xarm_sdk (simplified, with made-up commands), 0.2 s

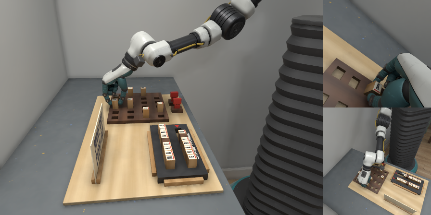R 500 -581 47, 0 0 -100, 71 -70 0, 9, tips 15 30 124, 15 64 126, 7 43 74, -10 41 66, -22 39 60. Base. Camera 968 -14 387, -71 -54 -45, -62 79 3
arm.set_servo_cartesian([499.6, -581.4, 46.6, 180.0, 0.2, 45.5])
arm.set_gripper_position(79)
arm.move_thumb(14.9, 29.6, 124.3)
arm.move_index(15.4, 63.7, 125.5)
arm.move_middle(6.6, 43.4, 74.5)
arm.move_ring(-9.7, 40.7, 65.6)
arm.move_little(-21.7, 39.1, 59.8)
base.move(0.0, 0.0, 0.0)

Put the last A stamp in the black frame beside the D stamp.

arm.set_servo_cartesian([499.5, -581.5, 46.6, 180.0, 0.2, 45.5])
arm.set_gripper_position(0)
arm.move_thumb(15.9, 36.6, 122.2)
arm.move_index(16.4, 55.7, 123.5)
arm.move_middle(6.6, 43.4, 71.5)
arm.move_ring(-9.7, 40.7, 63.6)
arm.move_little(-20.7, 39.1, 57.8)
